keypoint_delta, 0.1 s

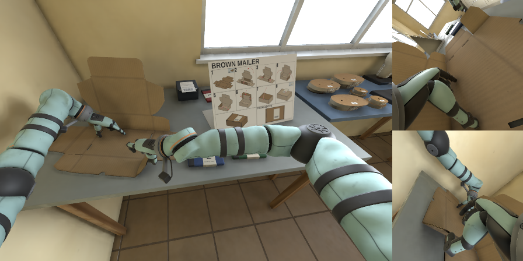R -176 391 267, -38 91 15, -85 -41 34, 30, tips 13 10 91, 13 69 91, 5 36 63. L -356 443 417, 0 100 9, -99 2 -16, 61, tips 12 12 102, 13 -86 105, 5 -37 62. Base. Head -3 30. Camera 454, 1 70 71, 100 -1 0

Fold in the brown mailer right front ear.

R492498501496497504504501500t500500500i500500500m500500500 L499519500514499501484500495t504495501i503512503m500501501 B500500500 E499500
